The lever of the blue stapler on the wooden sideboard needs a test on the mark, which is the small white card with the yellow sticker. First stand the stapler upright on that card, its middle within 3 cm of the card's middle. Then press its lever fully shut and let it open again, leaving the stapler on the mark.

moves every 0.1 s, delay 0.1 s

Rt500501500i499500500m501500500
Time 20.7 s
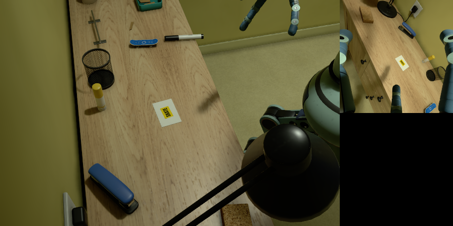C553 R548619412451544425416499554142t500418647i571541647m429541647e641542422

R495501497502497502500t500512500i490494500m510494500
R486503493506492504500
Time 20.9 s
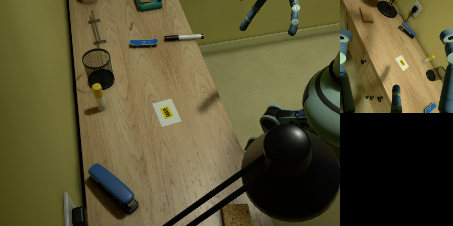C553 R547619412452545425415497553141t500421647i568539647m432539647e640542423

R480504489508488506500t500511499i491495499m509495499
R477505487509487507500t500507499i491495499m509495499
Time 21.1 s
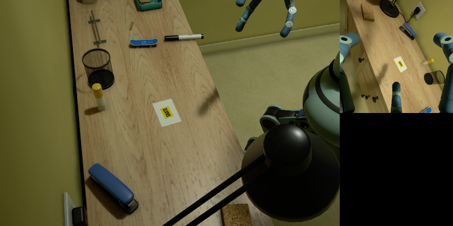C553 R543620410457547423411491545124t500430647i560535647m440535647e636541428

R477507486509487508500t500506500i490495500m510495500
R477507485510487508500t500505500i490494500m510494500
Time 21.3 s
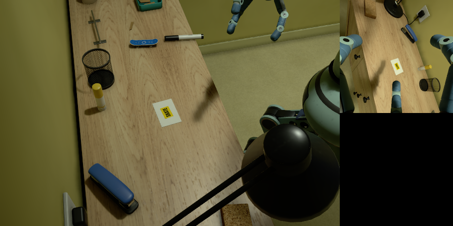C553 R538621406462550423408483534112t500435646i555532646m445532646e631541432

R477508485510487508500t500505500i489494500m511494500
R477508484509487509500t500507500i490494500m510494500
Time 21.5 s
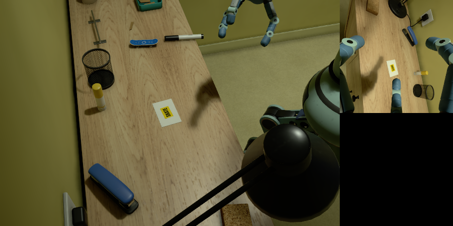C553 R533623403466554423406475523101t500438647i549528647m451528647e625542435

R478508483509487509500t500508500i490494500m510494500
R479509483509488509500t500509500i496497500m504497500
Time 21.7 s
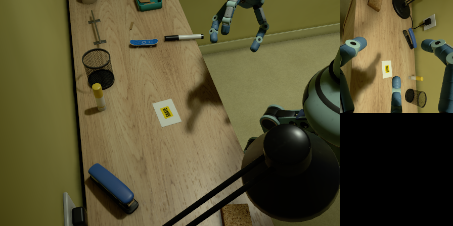C553 R528625399471557424406467512089t500442647i543525647m457525647e620542437

R479509483509488510500t500509500i496497500m504497500
R478510483510488510500t500509500i497498500m503498500
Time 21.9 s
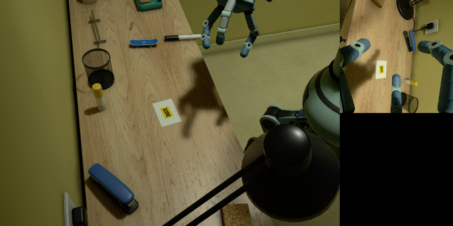C553 R524627396473561425408460501082t500448647i541523647m459523647e614543438

R478510482510488509500t500504500i499499500m501499500
R479510482509487509500t500508499i486492497m514492497
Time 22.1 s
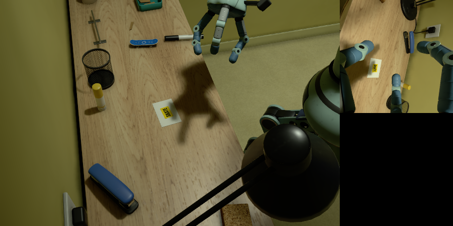C553 R519630392476565428412455489076t500453647i539522647m461522647e609544438

R479510482509487510500t500504500i499500500m501500500
R479510482509488510500t500512498i486493497m514493497
